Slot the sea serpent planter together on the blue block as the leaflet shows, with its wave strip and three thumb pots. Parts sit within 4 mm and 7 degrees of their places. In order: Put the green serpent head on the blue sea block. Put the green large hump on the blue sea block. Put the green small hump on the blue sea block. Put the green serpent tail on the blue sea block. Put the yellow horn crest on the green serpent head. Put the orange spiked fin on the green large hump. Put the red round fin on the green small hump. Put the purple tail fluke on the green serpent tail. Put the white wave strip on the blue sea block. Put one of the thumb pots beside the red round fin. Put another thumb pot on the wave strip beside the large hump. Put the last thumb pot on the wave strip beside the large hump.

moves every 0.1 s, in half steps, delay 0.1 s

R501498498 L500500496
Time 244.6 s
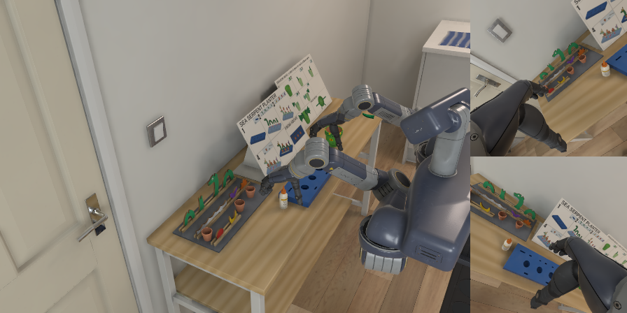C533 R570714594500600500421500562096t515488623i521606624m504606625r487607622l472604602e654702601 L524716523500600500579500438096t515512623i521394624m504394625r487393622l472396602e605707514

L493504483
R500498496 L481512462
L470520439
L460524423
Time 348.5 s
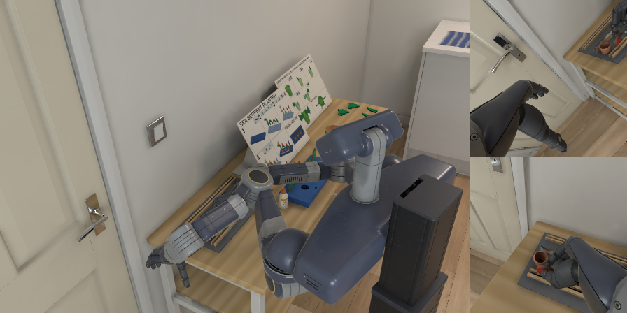C533 R469762546475588460415500553000t515539624i516554625m507545563r490542557l478541551e581726570 L440735465500600500568500427096t515512623i521394624m504394625r487393622l472396602e501692502

R524436523500512500500
R535422533500518500500e528460516
R542416538500520500500e534456517
R544418542500520500500e533456514
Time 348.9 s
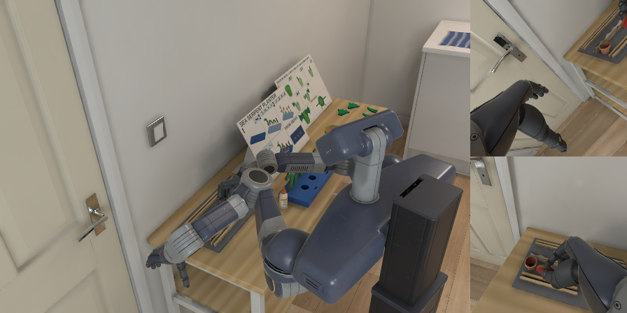C533 R476746553470588464422500563000t515539624i516554625m507545563r490542557l478541551e587719574 L440735465500600500568500427096t515512623i521394624m504394625r487393622l472396602e501692502

R547426550500524500500e535462510
R549438559501528498500e540468508
R548460570501530498500e542478505
R547480578500532500500e538490500
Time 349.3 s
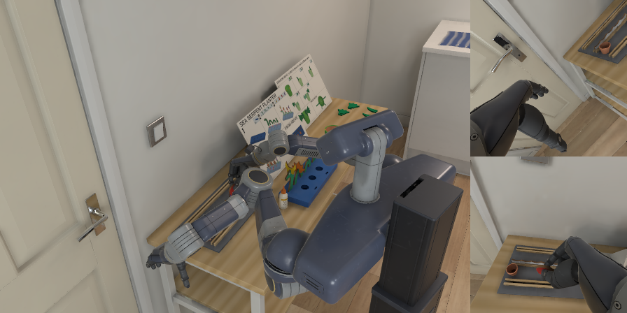C533 R486733566464588471437500578000t515539624i516554625m507545563r490542557l478541551e596712575 L440735465500600500568500427096t515512623i521394624m504394625r487393622l472396602e501692502

R546492584500534500500e538496499
R546498584498536499500e532498498
R546500584500536500500e530498497
R547500583501534498500e526496497
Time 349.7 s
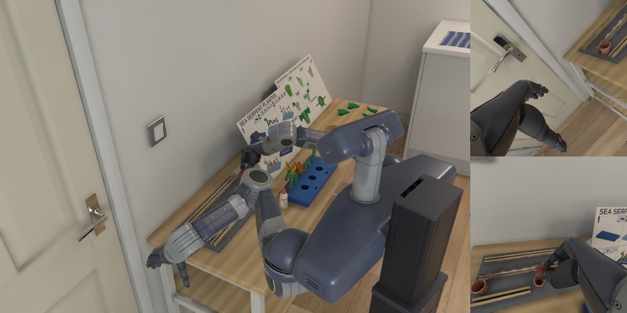C533 R496732586457588481460501592000t515539624i516554625m507545563r490542557l478541551e604711575 L440735465500600500568500427096t515512623i521394624m504394625r487393622l472396602e501692502

R553498579501534498500e526492497
R560498574500536500500e531496495
R571498564500536500500e539498492
R580498555500534500500e545500489
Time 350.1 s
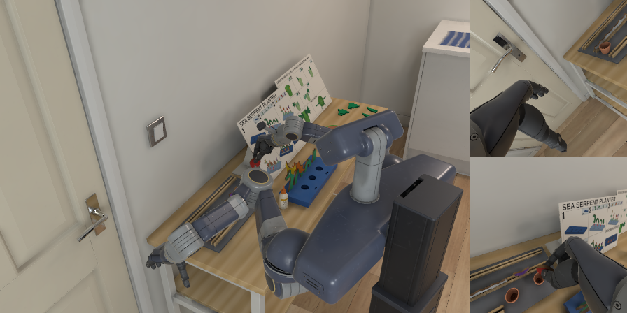C533 R509732603454588492486501599000t515539624i516554625m507545563r490542557l478541551e612710574 L440735465500600500568500427096t515512623i521394624m504394625r487393622l472396602e501692502

R586498548501532498500e549504486
R589498545501532498500e545506484
R590500544500532500500e546502482
R587500545500532500500e542500483
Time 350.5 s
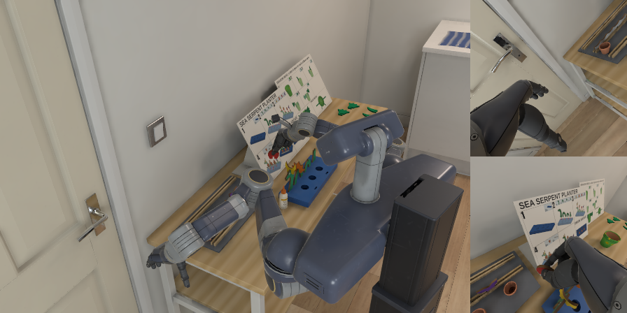C533 R528732615453588504511501599000t515539624i516554625m507545563r490542557l478541551e623711570 L441735465500600500568500427096t515512623i521394624m504394625r487393622l472396602e501692502

R587502545501532498500e537502483
R586504546501532498500e532500484
R581518548500532500500e528508484
R575532552500532500500e517512488
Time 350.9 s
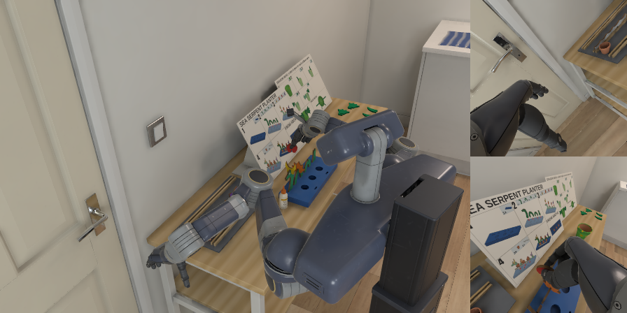C533 R547734627456588515535501594000t515539624i516554625m507545563r490542557l478541551e631712566 L441735465500600500568500427096t515512623i521394624m504394625r487393622l472396602e501692502

R566546552500530500500
R558552550500528500500
R544552542501522498500
R529548527501516498500e496516498
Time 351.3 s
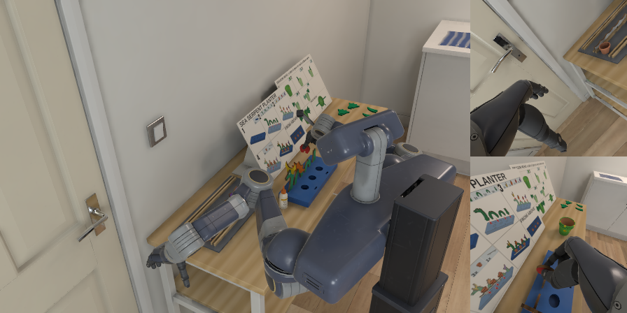C533 R560746638460589524553501585000t515539624i516554625m507545563r490542557l478541551e633717564 L441735465500600500568500427096t515512623i521394624m504394625r487393622l472396602e501692502

R514538511
R504528500500504500500
R499514497
R499502497
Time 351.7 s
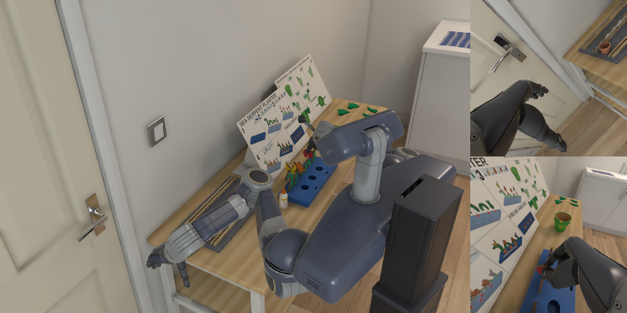C533 R562752640461589525557502582000t515539624i516554625m507545563r490542557l478541551e632720563 L441735465500600500568500427096t515512623i521394624m504394625r487393622l472396602e501692502

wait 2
R499504497
R499510497
R499514497
R499514497
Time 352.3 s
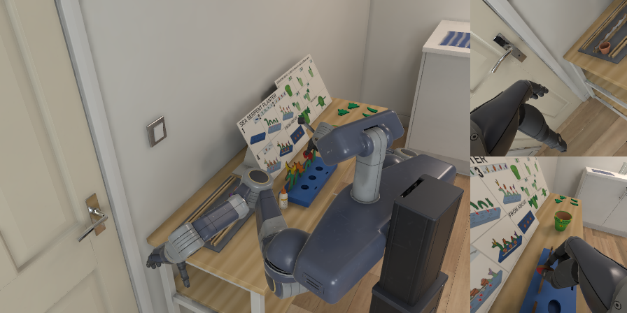C533 R562754640461589525557502582000t515539624i516554625m507545563r490542557l478541551e632721563 L441735465500600500568500427096t515512623i521394624m504394625r487393622l472396602e501692502

R499514497
R501514498
R501514498t503514495m500500499r500501499
R501514498
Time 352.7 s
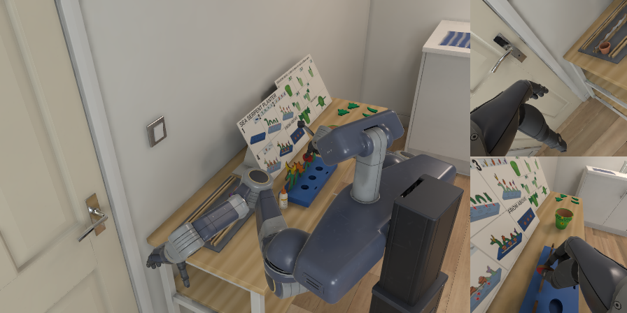C533 R562758640461589525557502582000t515539624i516554625m507545563r490542557l478541551e632724562 L441735465500600500568500427096t515512623i521394624m504394625r487393622l472396602e501692502

hold
R500500496
hold
R499498497
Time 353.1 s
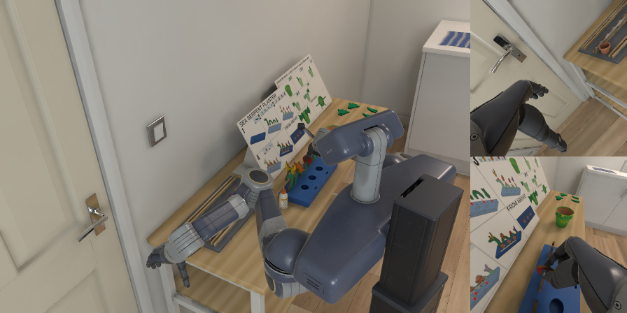C533 R562759640461589525557502582000t516539624i516554625m507545563r490543556l478541551e632724562 L441735465500600500568500427096t515512623i521394624m504394625r487393622l472396602e501692502

Rt502510497i502489496
Rt501504499i501496499
R501496498t500499500i500501500
Rt500498500i500502500
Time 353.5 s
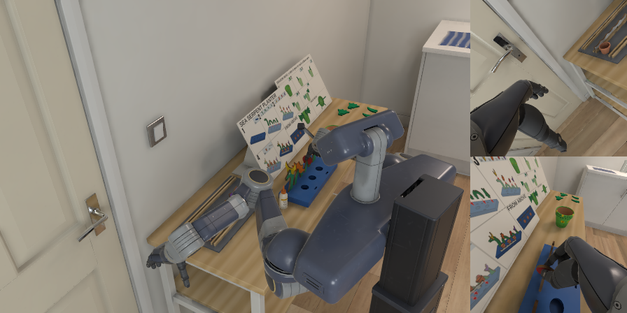C533 R562759640461589525557502582000t516538624i516555625m507545563r490543556l478541551e632724562 L441735465500600500568500427096t515512623i521394624m504394625r487393622l472396602e501692502

Rt500497500i499503500
Rt500496500i499504500
Rt500493500i499507500m500499505r500500503l500499502
Rm500499504r500499504l501498505
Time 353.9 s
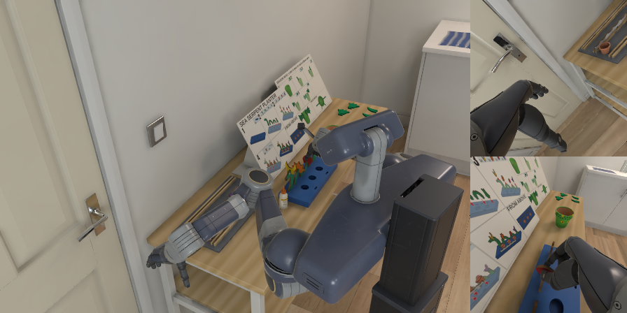C533 R562759641461589525557502582003t515534624i516559625m507545563r490543556l478541551e632724562 L441735465500600500568500427096t515512623i521394624m504394625r487393622l472396602e501692502

Rm500499508r500498507l500499504
Rm500500504r500499504
Rm499501504r500501503l500500502
Rm500500502r500500502
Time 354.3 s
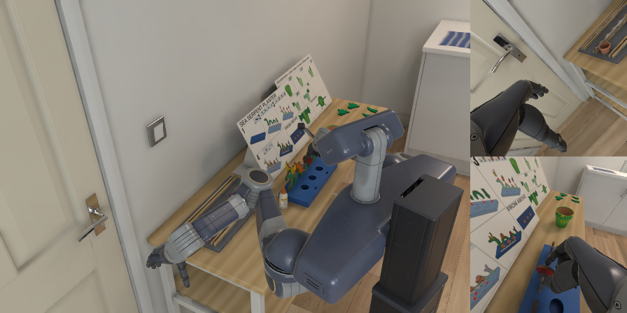C533 R562759641461589525557502582009t515529624i515564625m507544570r490541562l478540556e632724562 L441735465500600500568500427096t515512623i521394624m504394625r487393622l472396602e501692502

Rm500500502r500500502
Rm500500502l500500502
Rm500500502r500500502
hold
Rr500499501l501500501
R499494497m500500501
R499478497e499484506
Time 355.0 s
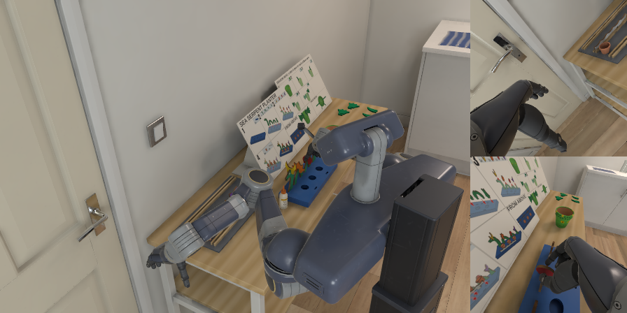C533 R562759641461589525557502582010t515529624i515564625m507544573r490541566l478540559e632724562 L441735465500600500568500427096t515512623i521394624m504394625r487393622l472396602e501692502

R499462497l500499501e500474509
R500454496
R500454496
R499470497
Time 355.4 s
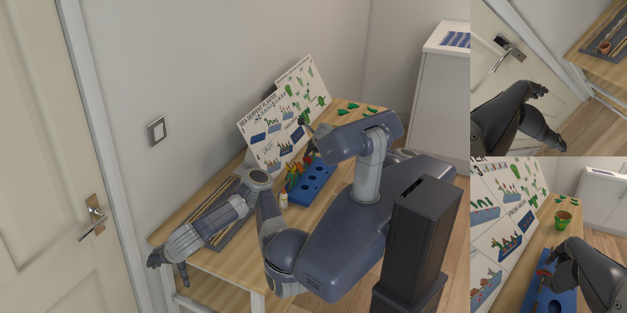C533 R562751640461589525557501582010t515529624i515564625m507544574r490540566l478539560e632719564 L441735465500600500568500427096t515512623i521394624m504394625r487393622l472396602e501692502

hold
R501498498
hold
Ri500501500
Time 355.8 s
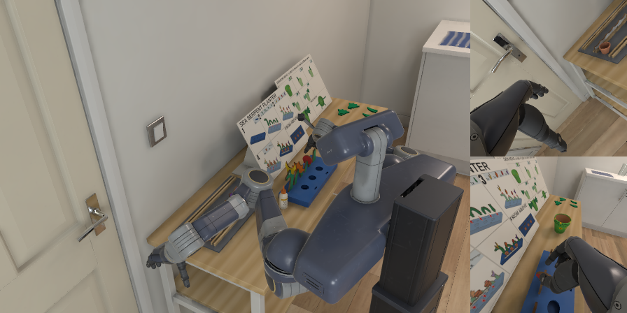C533 R562749640461589525557502582010t515529624i515564625m507544574r490540566l478539560e632719564 L441735465500600500568500427096t515512623i521394624m504394625r487393622l472396602e501692502

Rt499496501i500506501m499500504
Rt499483502i501518502m499504521
Rt500469501i503531501m498523542
Rt500465498i507533498m499553545
Rt501474497i506522497m499553529
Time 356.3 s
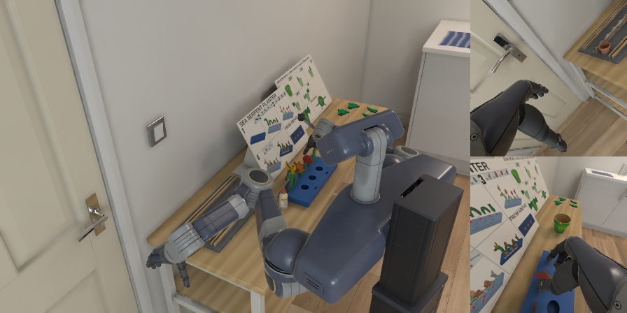C533 R562749640461589525557502582049t515508626i517589628m504554607r490540566l478539560e632719564 L441735465500600500568500427096t515512623i521394624m504394625r487393622l472396602e501692502

Ri505512497m502539509
Rm502518500
hold
hold
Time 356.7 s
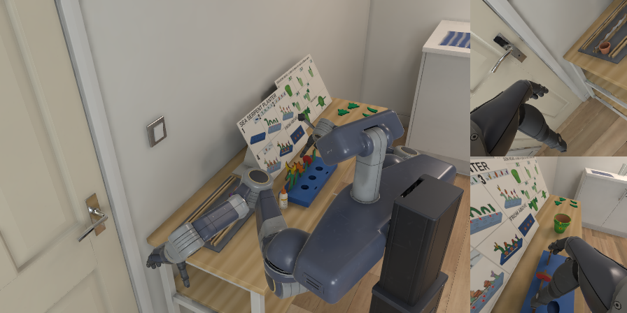C533 R562749640461589525557502582096t515488623i523606624m506604626r490540566l478539560e632719564 L441735465500600500568500427096t515512623i521394624m504394625r487393622l472396602e501692502

R486480491501492498500t500503501i501492501m500496500
R472458484500484496500t500511501i501484501m500488500
R457442479497476492500e485462517
R446434474495470491500t500513500i500488500m500489500e479452521
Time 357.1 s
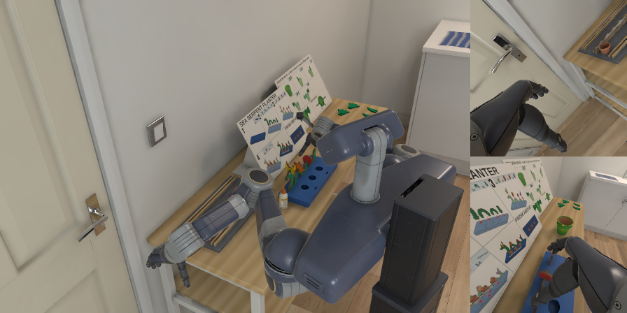C533 R558744638461590522550501587086t515495625i524594625m506598626r490540566l478539560e631714566 L441735465500600500568500427096t515512623i521394624m504394625r487393622l472396602e501692502

R441444471495466491500t499511500i500487500m500488500e472458522
R439460470498466490500t499512500i500487500m500488500e471468519
R439474470500466491500t500513500i500488500m500488500
R439484470500464491500t500511500i500488500m500488500
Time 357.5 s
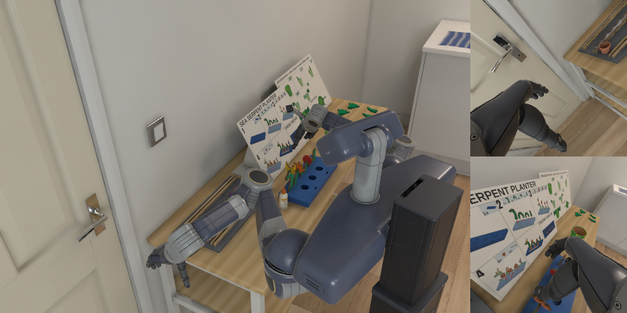C533 R545733632464593510526500597057t515509624i524579625m506584626r490540566l478539560e625707570 L441735465500600500568500427096t515512623i521394624m504394625r487393622l472396602e501693502

R439492470498464490500t500510500i500488500m500488500
R439496470499466488500t500510500i500495500m500487500e464488514
R438498468501466489500t500510500i500496500m500494500e463488513
R438498468500466491500t500502500i500499500e463488513
